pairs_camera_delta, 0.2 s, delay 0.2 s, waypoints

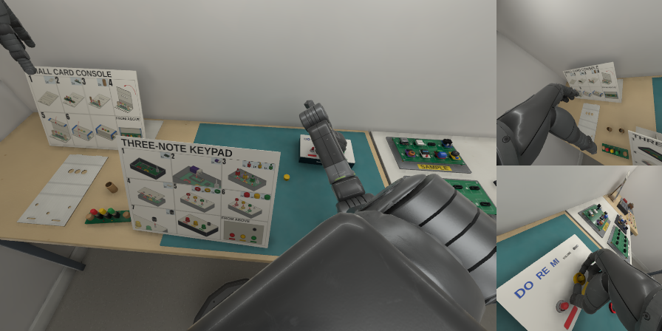R 302 -46 799, 0 60 80, 100 -8 6, 10, tips 17 29 106, 18 64 108, 7 45 63, -10 42 56, -22 42 51. L -400 -202 374, -1 61 80, 57 65 -49, 96, tips 15 12 123, 21 -106 124, 4 -106 125, -13 -107 122, -28 -104 102. Base. Head -35 52. Camera 643, 0 -61 -79

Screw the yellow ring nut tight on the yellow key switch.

R: position x=+0 y=-3 z=+0 rotation rx=-0.3 ry=-5.5 rz=-7.2 grip=-3 thumb thumb_x=+0 thumb_y=+0 thumb_z=+0 index index_x=+0 index_y=-1 index_z=+0 middle middle_x=+0 middle_y=+0 middle_z=+0 ring ring_x=+0 ring_y=-1 ring_z=+1 little little_x=+1 little_y=-1 little_z=+1 | L: position x=-1 y=+0 z=+0 rotation rx=-0.2 ry=+0.2 rz=-0.2 | base forward=+0 left=+0 turn_left=+0.0
